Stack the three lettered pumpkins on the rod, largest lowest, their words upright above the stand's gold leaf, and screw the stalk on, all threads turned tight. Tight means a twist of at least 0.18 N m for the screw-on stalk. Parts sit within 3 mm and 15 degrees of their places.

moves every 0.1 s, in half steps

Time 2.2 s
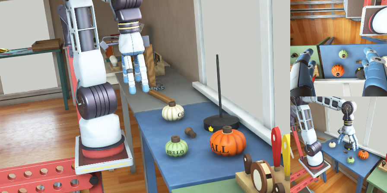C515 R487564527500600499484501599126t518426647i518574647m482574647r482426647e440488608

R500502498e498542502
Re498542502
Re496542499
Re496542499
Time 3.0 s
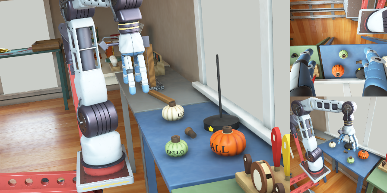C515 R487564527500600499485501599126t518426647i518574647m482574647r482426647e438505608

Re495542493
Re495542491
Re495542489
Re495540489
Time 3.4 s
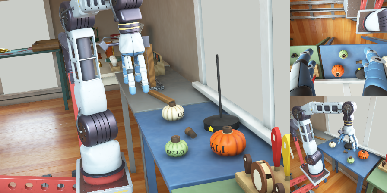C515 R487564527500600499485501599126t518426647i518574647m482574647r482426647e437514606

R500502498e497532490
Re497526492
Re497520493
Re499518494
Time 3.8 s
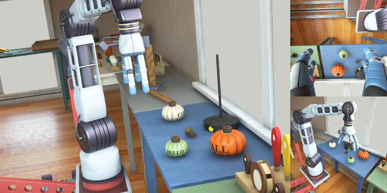C515 R487564527500600499485501599126t518426647i518574647m482574647r482426647e437520605

hold
Re499512496
hold
hold
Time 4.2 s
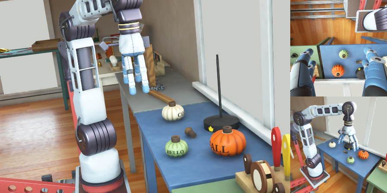C515 R487564527500600499485501599126t518426647i518574647m482574647r482426647e436523604

hold
hold
R514512502501500494500t500502500i500498500m500498500r500502500
R532524505502500488500t500505500i500495500m500495500r500505500
R555540508505502480500
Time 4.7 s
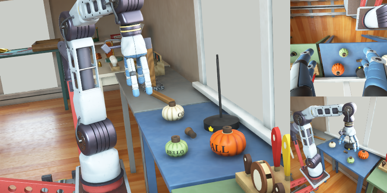C515 R489565527503600500485501599126t518427647i518572647m482572647r482428647e436522604

R574552509506504473500t500507502i500489503m500489503r500511503
R587562511505504468500t500499500i500500499m500500499r500500499
R595568514505504464500t500503501i500494501m500494501r500506501
R599570514505504462500t500512502i500482502m500482502r500518502
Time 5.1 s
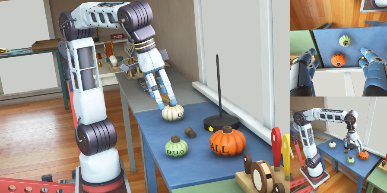C515 R508578529525597503487500599117t518432648i518565648m482565648r482435648e437522603

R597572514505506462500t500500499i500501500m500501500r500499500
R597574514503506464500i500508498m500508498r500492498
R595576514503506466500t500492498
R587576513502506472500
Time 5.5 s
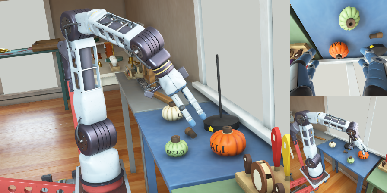C515 R529594532548588505490500600117t518433647i518566647m482566647r482434647e439522600

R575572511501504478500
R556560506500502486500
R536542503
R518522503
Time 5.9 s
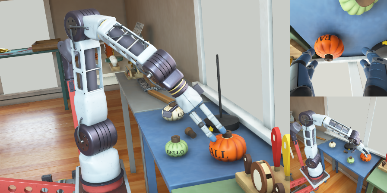C515 R542606533557582505492500600121t518431647i518568647m482568647r482432647e444523594

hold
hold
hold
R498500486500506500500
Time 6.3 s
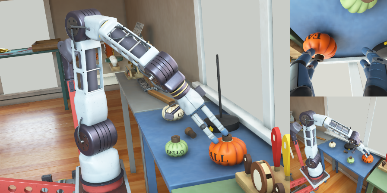C515 R543607533557582504492500600121t518431647i518568647m482568647r482432647e445523594

R494500471500512500500
R488500454500516500500
R486502443500520500500
R487502448500518500500
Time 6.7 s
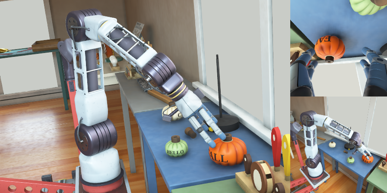C515 R540607524557582498503500600121t518431647i518568647m482568647r482432647e446523592

R491500462500514500500
R495498479
hold
hold
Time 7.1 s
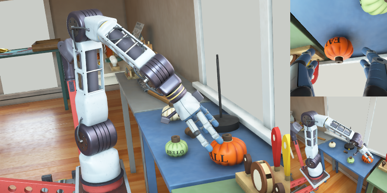C515 R539607519557582495509500600121t518431647i518568647m482568647r482432647e447523591

hold
R510516499
R522532499500502500500
R532546501
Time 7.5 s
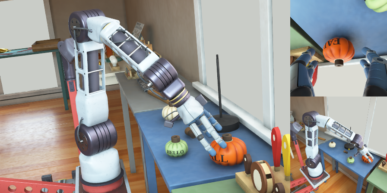C515 R542611519557582494510500600121t518431647i518568647m482568647r482432647e448523589

R535546499
R531544498
R525538498
R518526499
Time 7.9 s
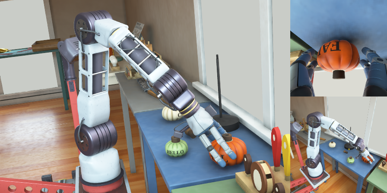C515 R548620518557582494510500600121t518431647i518568647m482568647r482432647e454525583

R512516500
hold
R500502500
hold
hold
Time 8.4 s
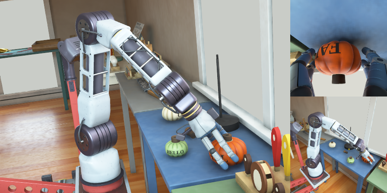C515 R549621519557582494510500600121t518431647i518568647m482568647r482432647e456525582

Rt500502500i500498500m500498500r500502500
R500498498t500506500i500495500m500495500r500505500
Rt500509500i500492500m500492500r500508500
Rt500510500i500490500m500490500r500510500
Rt500508500i500489500m500489500r500511500
